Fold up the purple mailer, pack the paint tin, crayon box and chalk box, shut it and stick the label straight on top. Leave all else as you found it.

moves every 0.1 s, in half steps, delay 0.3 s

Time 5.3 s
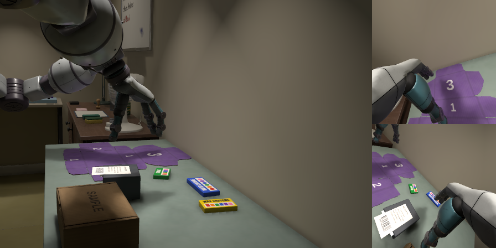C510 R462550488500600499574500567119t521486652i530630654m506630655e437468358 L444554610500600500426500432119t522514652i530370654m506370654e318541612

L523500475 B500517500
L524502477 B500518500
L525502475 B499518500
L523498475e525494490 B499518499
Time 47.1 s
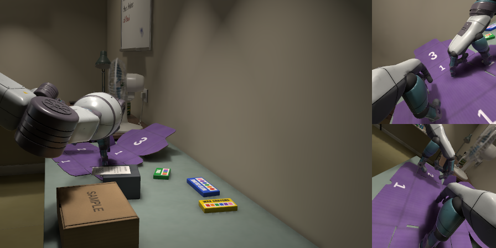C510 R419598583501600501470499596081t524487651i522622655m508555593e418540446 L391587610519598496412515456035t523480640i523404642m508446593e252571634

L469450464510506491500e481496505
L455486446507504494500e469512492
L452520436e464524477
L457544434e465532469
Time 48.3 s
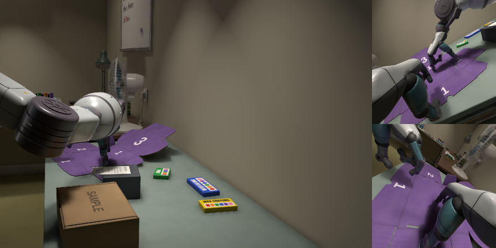C510 R419598583501600501470499596081t524487651i522622655m508555593e418540446 L375593583528596505412528462035t523480640i523404642m508446593e237580623

hold
hold
hold
L505504504
L505508508
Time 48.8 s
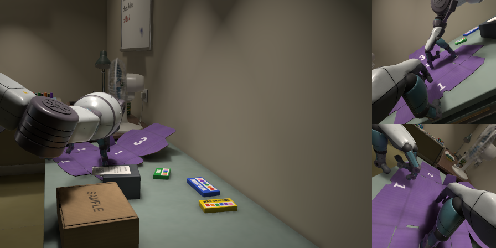C510 R419598583501600501470499596081t524487651i522622655m508555593e418540446 L375596583528596504412528462035t523480640i523404642m508446593e236580622

L505510508
L504510506
L503510503
L504512501
L504512501
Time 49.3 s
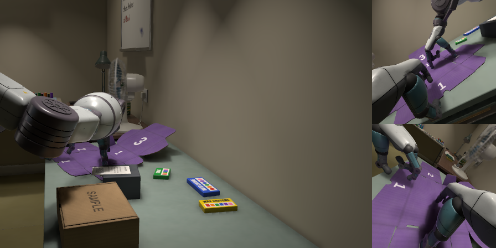C510 R419598583501600501470499596081t524487651i522622655m508555593e418540446 L375597584528596504412528462035t523480640i523404642m508446593e236580623

L505510504
L505504504
hold
hold
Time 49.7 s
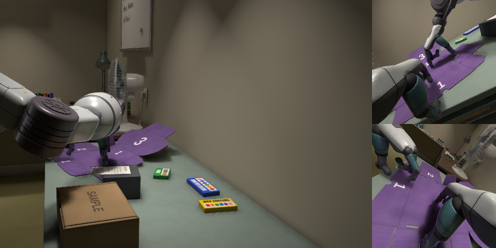C510 R419598583501600501471499596081t524487651i522622655m508555593e418540446 L375598584528596504412527462035t523480640i523404642m508446593e235581622

Ri502491502
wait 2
L505504504
L509504505
L510504506t499501500
L512504507
L512504509
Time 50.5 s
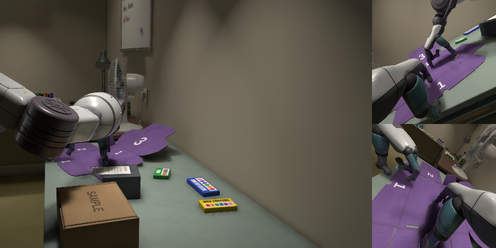C510 R419598583501600501471499596081t524487651i522622655m508555593e418540446 L375598584528596504412527462035t523480640i523404642m508446593e235581622

L512504509
L510504506
L512504507
L514506508
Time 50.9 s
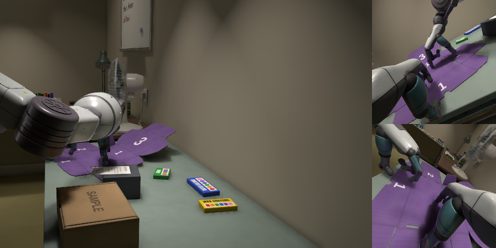C510 R419598583501600501471499596081t524487651i522622655m508555593e418540446 L377598586528596504412527462036t523481640i523404642m508446593e237580623

L504504501t500498499
L502506501
Lt500497499
hold
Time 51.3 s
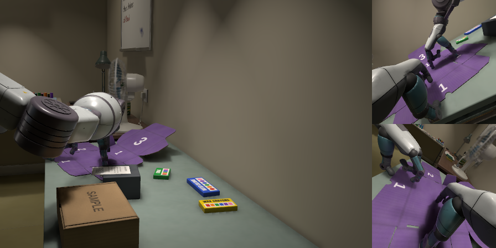C510 R419598583501600501471499596081t524487651i522622655m508555593e418540446 L377598586527596504412527462037t523482640i523404642m508446593e237580623

Lt500498500
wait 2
L509506505500502500500
L514508508
L516504508t500498499
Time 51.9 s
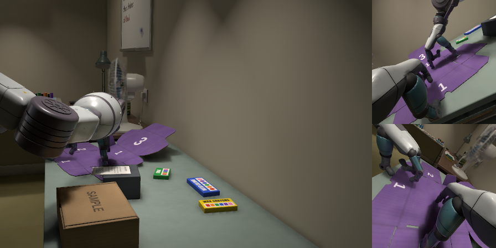C510 R419598583501600501471499596081t524487651i522622655m508555593e418540446 L377598586528596504412527462036t523481640i523404642m508446593e237580622

L515498510t500497499
R497548497 L515488510501498498500
L515476510501494498500t499495498
L520464514501492498500t499493497
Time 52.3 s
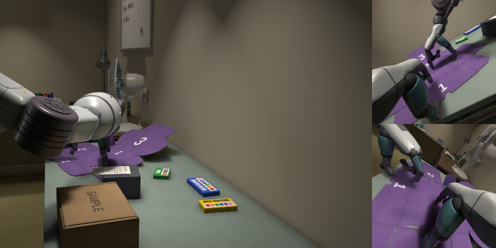C510 R419598583501600501471499596081t523487651i522622655m508555593e418540446 L377597586527596504411527463038t524483641i523404642m508446593e238580623

L529456520501490498500
L540454529501488498500t499491496e549494506
L551456535500486500500
Ri505491502 L558468544496488500500t500496498
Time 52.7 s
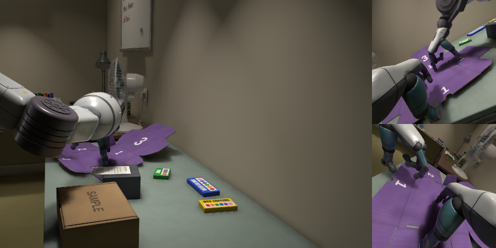C510 R419598583501600501471499596080t523487651i520622655m508555593e418540447 L379590588527596506413527458039t523484641i523404642m508446593e242580623

L556482550489494502500t500503501
L545504560486500508500t500504502
L530524567486506514500e514468536
Ri504490503 L515532566490510515500
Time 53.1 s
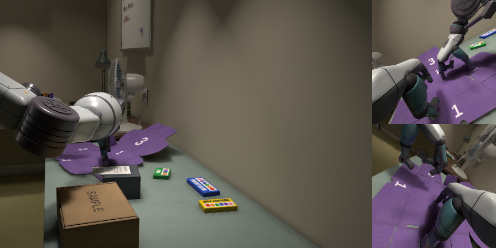C510 R419598583501600501471499596080t524487651i521622654m508555593e419540447 L390583596526596504416525451032t523477638i523404642m508446593e254578624

L505528560495510507500
L502518539497508501500
L500510517
Ri505491502
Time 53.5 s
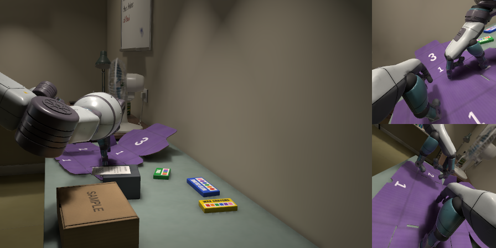C510 R419598583501600501471499596080t524487651i521622655m508555593e418540446 L393587609518598496412514455035t523480640i523404642m508446593e254572631

Ri505492502 L504506501
hold
Rt501505501i505492502
hold
L504506501
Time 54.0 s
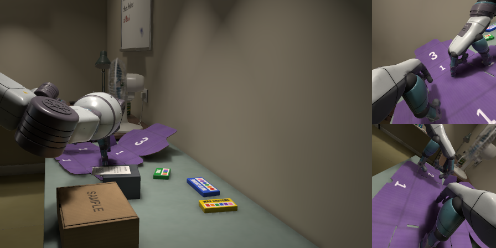C510 R419598583501600501472499596080t524487651i522622655m508555593e418540446 L392588611518598495411514456035t523480640i523404642m508446593e252572632

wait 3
L504500501502500501500
L503484499503502497500
L499464497507504494500
L492440493511506489500
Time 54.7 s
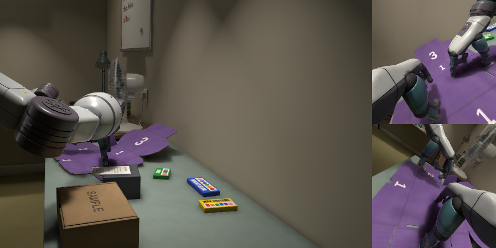C510 R419598583501600501472499596080t524488651i522622655m508555593e418540446 L392588611518598495411514456035t523480640i523404642m508446593e252572632

L485428483511508487500
L469450464510506491500e477492508
L454486448507504494500e467506498
L449520437e460522480
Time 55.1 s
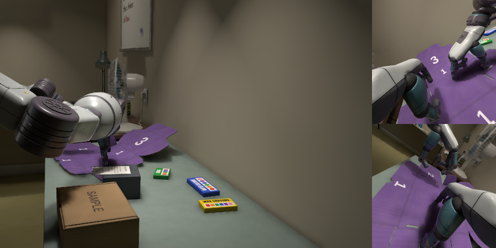C510 R419598583501600501472499596080t524488651i522622655m508555593e418540446 L391578609524597501411522460035t523480640i523404642m508446593e250570634

L454544435e460532470
L466560438e465534463
L476572441e471536459
L487570452e476532463
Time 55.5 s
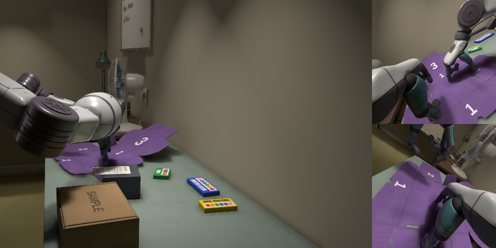C510 R419598583501600501472499596080t524488651i522622655m508555593e418540446 L381575598529596504411528463035t523480640i523404642m508446593e243574631

Ri504491502 L492562465
L498554482
L501544496
L504528501
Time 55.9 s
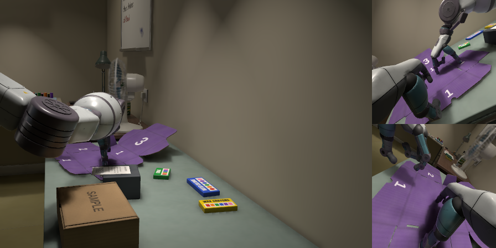C510 R419598583501600501472499596080t524488651i522622655m508555593e418540446 L375589586528596504411528463035t523480640i523404642m508446593e237580623

hold
hold
L503504503
hold
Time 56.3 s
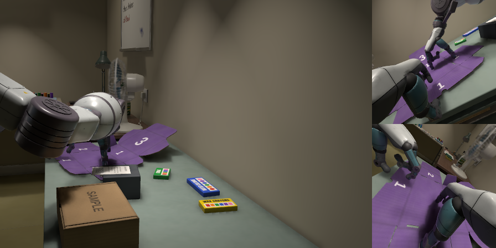C510 R419598583501600501472499596080t524488651i522622655m508555593e418540446 L375596584528596504411528463035t523480640i523404642m508446593e235582621

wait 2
L505506504
L507508509
L507510509
L506510507
L505510504
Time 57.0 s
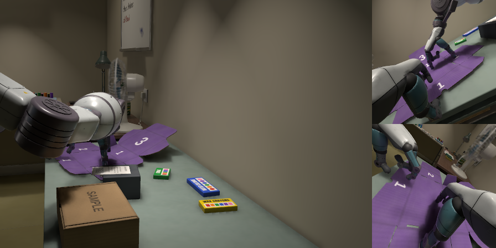C510 R419598583501600501472499596080t524488651i522622655m508555593e418540446 L375596585528596504411528463035t523480640i523404642m508446593e235582621

L503510503
L504510501
L504510501
L504510501t499500500
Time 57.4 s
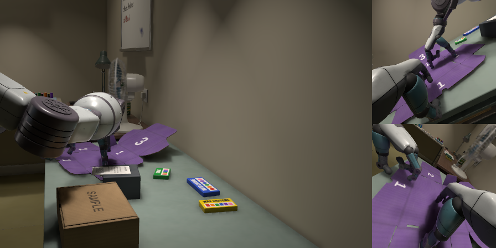C510 R419598583501600501472499596080t524488651i522622655m508555593e418540446 L375598585528596504411528463035t523480640i523404642m508446593e234582621

L504504501
Lt499501501
Lt501502501
hold
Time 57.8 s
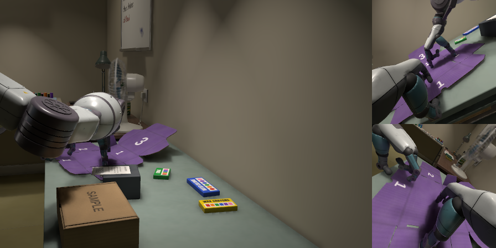C510 R419598583501600501472499596080t524488651i522622655m508555593e418540446 L375598585528596504411527463034t522479639i523404642m508446593e234582620

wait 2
Lt502502500
L505504504
L509506505
L512506509
L512506509
L514506508
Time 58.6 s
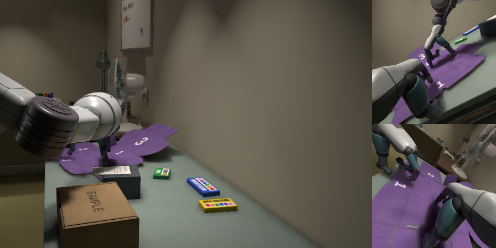C510 R419598583501600501472499596080t524488651i522622655m508555593e418540446 L375598585528596504411528463035t524481640i523404642m508446593e234582620

L514506508t499500501
L512506509
L512506509
L513506510
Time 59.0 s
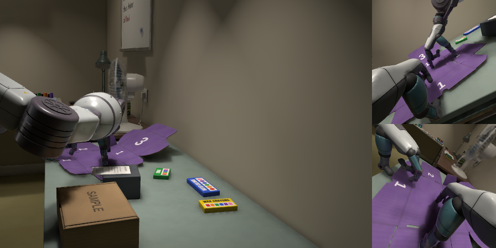C510 R419598583501600501472499596080t524488651i522622655m508555593e418540446 L377598586528596504411527463036t524481640i523404642m508446593e236582621

Rt502504501 L503504503500500500500t498499500
L501506503
hold
Rt502505501 Lt498499500
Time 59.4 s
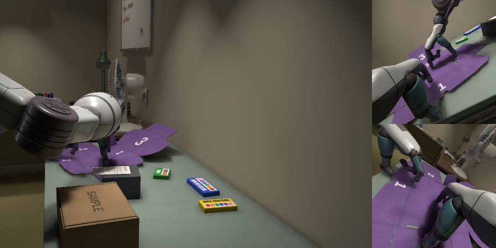C510 R419598583501600501472499596080t524488651i522622655m508555593e418540446 L378598587528596503411527463037t524482641i523404642m508446593e236582621

Rt502504500
Lt498498500
hold
Rt504503501 L508508507
Rt503504501 L513508511503502499500
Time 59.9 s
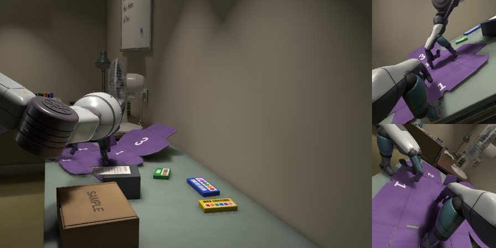C510 R419598583501600501472499596080t524487651i522622655m508555593e418540446 L377598586528596503411527463036t523481640i523404642m508446593e236582621

Rt502504501 L515506512503504499500t498498499
L514502514
L514492514500498500500
L516480515501494498500
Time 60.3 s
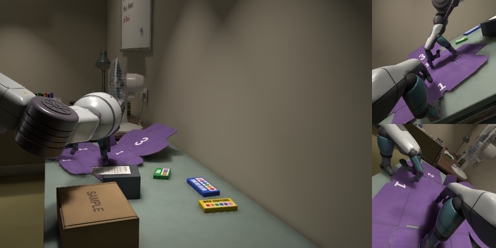C510 R419598583501600501472499596081t524487651i522622655m508555593e418540446 L378598587528596504411528464037t524482640i523404642m508446593e236581621

L521468517501492498500t496495499
Ri505491503 L526460521500492500500
L538456530500490500500t496493498e548494508
L550456537502486501500t496493498e559492508
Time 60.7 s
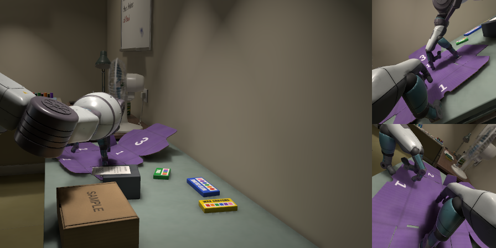C510 R419598583501600501472499596081t524487651i522622655m508555593e418540446 L378594588528596504412528463038t525483641i523404642m508446593e239582621

Ri505491502 L558464548497488501500t497492497e561490509
R496550494i505492502 L567482558491492501500t497492497e551488511
Ri505493501 L557512569488498508500t497494498e533482521
Ri505493502 L539536577488504515500e516472532
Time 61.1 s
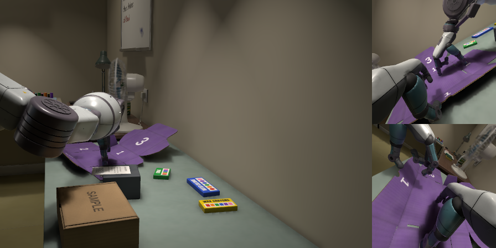C510 R419598583501600501472500596080t524488651i522621655m508555593e418540447 L384583592527596506415527455037t522482641i523404642m508446593e251580623

L521538573491510512500t499499500
L510528564496512505500t500499500
L502518544t500499500
R493548495 L504510523500504500500
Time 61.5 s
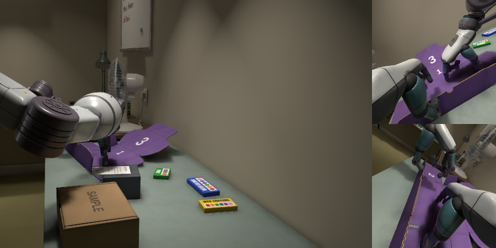C510 R419598583501600501472499596080t525488651i523622655m508555593e418540446 L393586605519598497413516454033t521478639i523404642m508446593e255575628

Lt499499501
Lt500499501
Lt500499501
Ri504494501 L497502501499502497500t500500501
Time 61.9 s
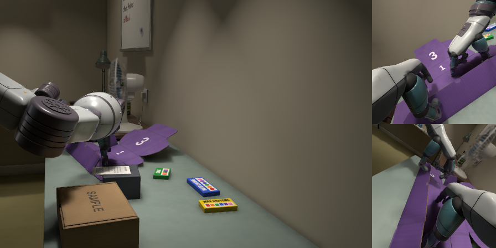C510 R419598583501600501472500596080t524488651i522622655m508555593e418540447 L393588612518598495410514458034t522479639i523404642m508446593e253573631

L483496489499508497500
L462494487499510497500
L437498497499510497500
Ri503493502 L422506519
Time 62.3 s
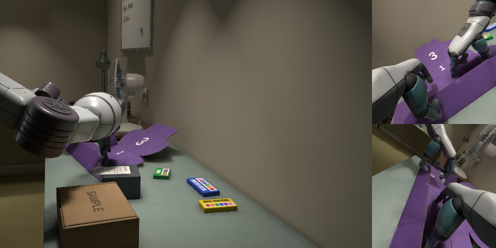C510 R419598583501600501472499596081t525488651i522622655m508555593e418540447 L392587611518598495410515459034t522479640i523404642m508446593e251573631

Ri503491502 L424518546498504499500e400470526
Ri503491503 L446524561498504499500t499500499e415464525
Ri504490503 L481520555494510498500t500501500e450466524
L522508543492510499500e500474522
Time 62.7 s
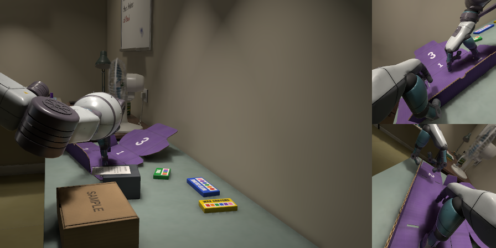C510 R419598583501600501472500596081t524488651i522622654m508555593e418540447 L378587612520598494408516464034t523480640i523404642m508446593e233569635

Ri504491502 L560494534493506506500e557488518
L584484515496502511500t501500500e599498511
Ri504492502 L588488478495500513500e614506499
L573502445494500515500t501499499
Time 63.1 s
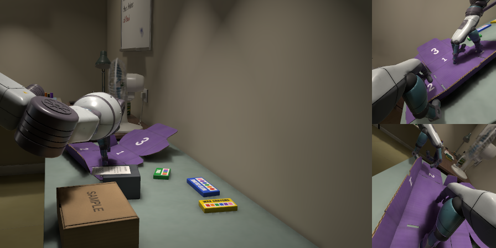C510 R419598583501600501472499596080t524487651i522621655m508555593e418540446 L376589622520597489406516469036t523481640i523404642m508446593e232564639

L547518424496500516500
L524528421497500514500t501499499
L503528437
Ri503493502 L493522458
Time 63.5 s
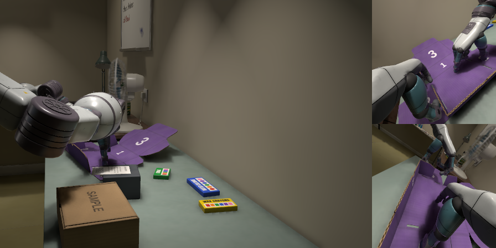C510 R419598583501600501472499596081t525487651i522621655m508555593e418540446 L391587615510598485405505469035t522481640i523404642m508446593e253566637

hold
L501506496
Lt501500501
Ri504494501 L504506501
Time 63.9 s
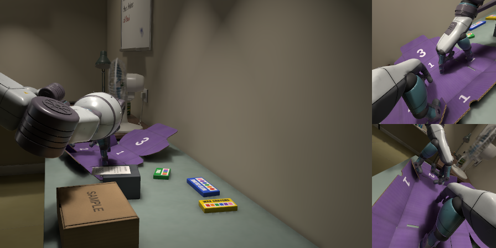C510 R419598583501600501472499596080t524487651i522622655m508555593e418540447 L391592603506599484405501469035t523480639i523404642m508446593e256570634

hold
Ri503495501 L507504505
L522496515502502501500
Ri503494502 L539484528504508500500
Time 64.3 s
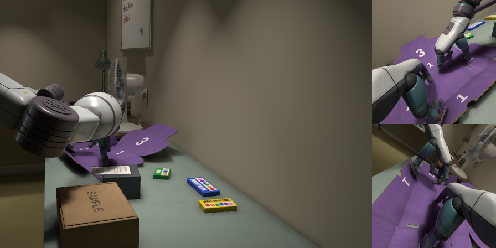C510 R419598583501600501472499596081t524487651i522622655m508555593e418540447 L391592603506599484405501469035t523480640i523404642m508446593e256570634

Ri504493502 L552468544506514496500
L551456550507520494500
Ri504492502 L530448544508526490500t499500500e514456536
L508446535509528488500e489458539
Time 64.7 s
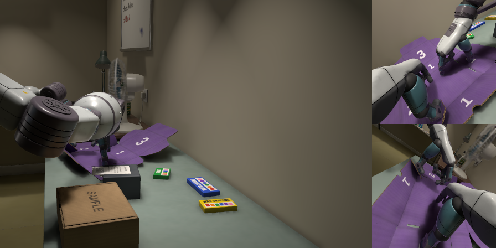C510 R419598583501600501471500596081t524488651i522622655m508555593e418540447 L396589607506599486404502473035t524480640i523404642m508446593e261566636

L491450535510530487500
Ri503491502 L481456542510530487500
L468474560508530486500
L457492578506528485500
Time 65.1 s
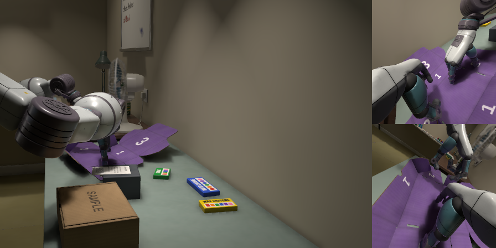C510 R419598583501600501472499596081t525487651i522622655m508555593e418540447 L400577615511599491401510493035t523480640i523404642m508446593e260558644

L451504588506528485500
Ri503490502 L450508590506526485500
L450516590506526485500
L452530584506526485500
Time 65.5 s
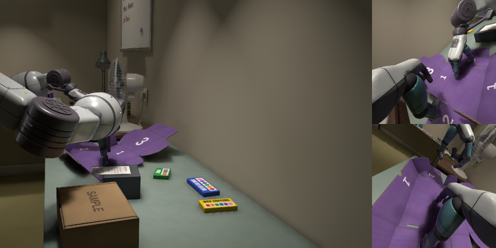C510 R419598583501600501471499596081t524487651i522622655m508555593e418540446 L392571628521598495403521515035t523480640i523404642m508446593e245551650

L460556570505524487500
L468576554504522491500
L477582536502518494500
L487576523501512496500
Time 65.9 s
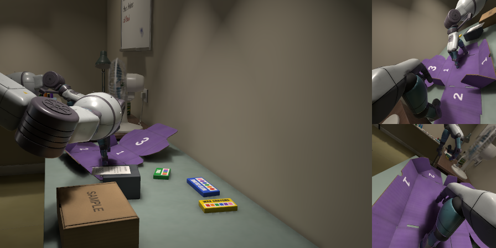C510 R419598583501600501471499596081t524487651i522622655m508555593e418540447 L381575646531595495411531535035t523480640i523404642m508446593e231549651

L496564511501506498500
L502548505
L505528504
hold
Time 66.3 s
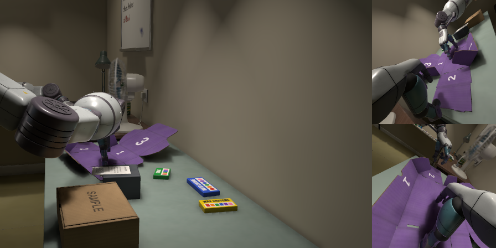C510 R419598583501600501471499596081t524487651i522622655m508555593e418540446 L376590653535593493418535545035t523480640i523404642m508446593e229554647

L504504501
hold
hold
L510504506500502500500
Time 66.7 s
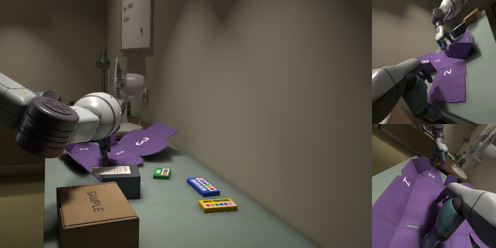C510 R419598583501600501471499596081t524487651i522622655m508555593e418540447 L376595653535593493418535545035t523480640i523404642m508446593e229555646

L514504508500504500500
L512504507
hold
hold
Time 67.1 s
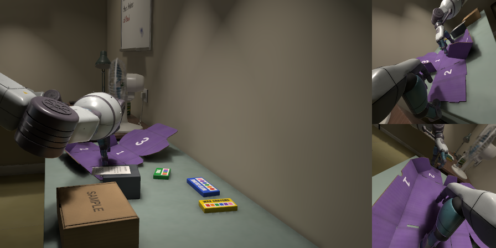C510 R419598583501600501471499596081t524487651i522622655m508555593e418540447 L377595654536593493419535547035t523480640i523404642m508446593e231556646

hold
L506506502
L506510502
L504512501
L503510503
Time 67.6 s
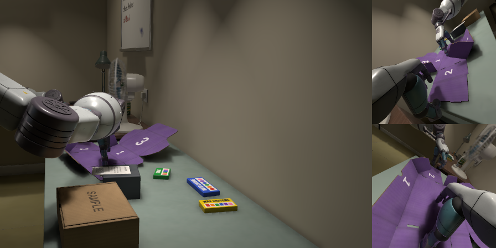C510 R419598583501600501471499596081t524487651i522622655m508555593e418540447 L378595654536593493419535547035t523480640i523404642m508446593e231556646

Ri504491503 L503510503
L503510503
Rt501504500i504491502 L504512501
L506510502e501494503
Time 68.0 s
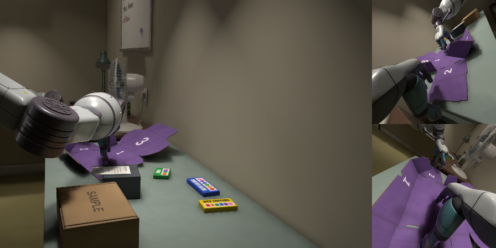C510 R419598583501600501471499596081t524487651i522622655m508555593e418540447 L378596654536593493419535547035t523480640i523404642m508446593e231556646

Ri504492502 L506512502e501494503
Ri504492502 L503510503
Rt501504501 L502514501499500502500
Ri503492502 L506504502t501501500
